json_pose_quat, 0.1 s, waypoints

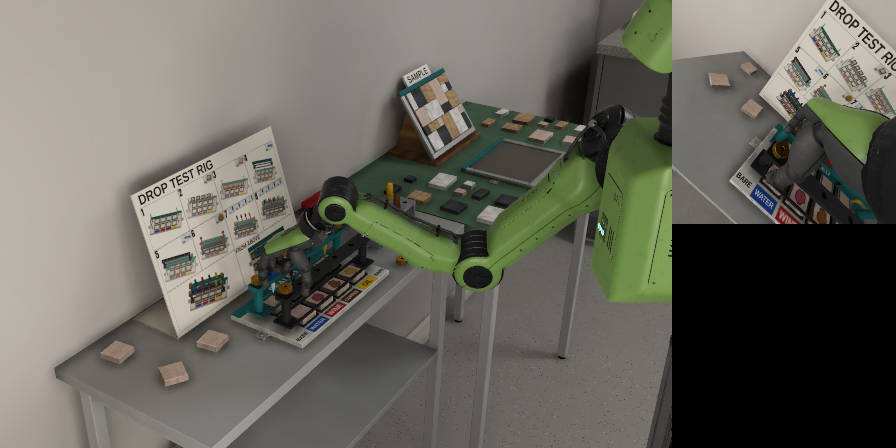R 634 -273 100, -1 0 -100, 94 -35 -1, 46, tips 16 5 124, 15 89 125, 6 44 74, -10 40 66. Base. Camera 518 1103 972, 1 -88 -47, -100 -1 0
{"arm": {"position": [0.634, -0.273, 0.100], "rotation": [0.002, -0.823, -0.568, 0.002], "gripper": 0.046, "thumb": [0.016, 0.005, 0.124], "index": [0.015, 0.089, 0.125], "middle": [0.006, 0.044, 0.074], "ring": [-0.010, 0.040, 0.066]}, "base": [0.000, 0.000, 0.000]}

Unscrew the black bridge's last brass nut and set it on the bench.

{"arm": {"position": [0.633, -0.273, 0.101], "rotation": [0.000, -0.822, -0.569, -0.002], "index": [0.015, 0.088, 0.125], "middle": [0.006, 0.044, 0.075], "ring": [-0.010, 0.041, 0.065]}}
